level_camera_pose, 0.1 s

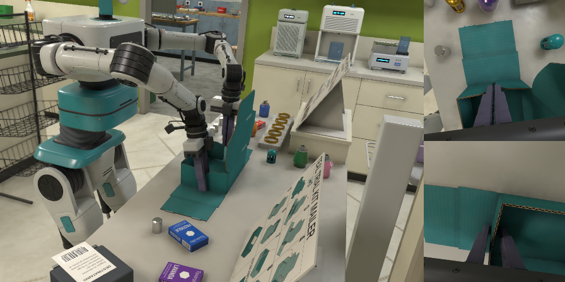R 22 597 1076, 20 98 -7, 33 0 95, 24. L 95 539 1292, 1 100 0, 95 -1 -33, 4. Base. Camera 1415, 3 38 92, 100 -8 0
R505649519520598493533500595024 L524635573501600500595499467004 B500500500

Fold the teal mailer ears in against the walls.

R506650519520598493533500595000 L524638573500600500595500467008
